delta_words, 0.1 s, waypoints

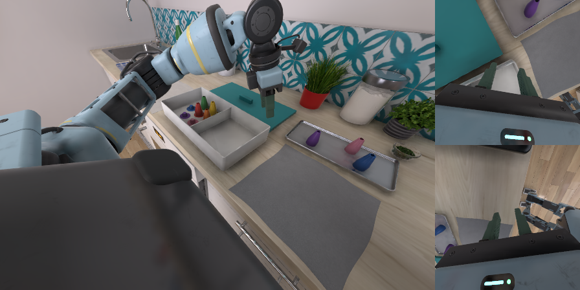R 317 191 -87, 0 100 -1, -46 0 -89, 32. L 147 230 376, 28 96 1, 3 0 -100, 46. Base. Head 49 46. Camera 1250, 0 72 70, 100 0 0

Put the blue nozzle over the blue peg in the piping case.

R right 1 ccw 1 L right 110 near 50 ccw 6 tipright 1 B500500500
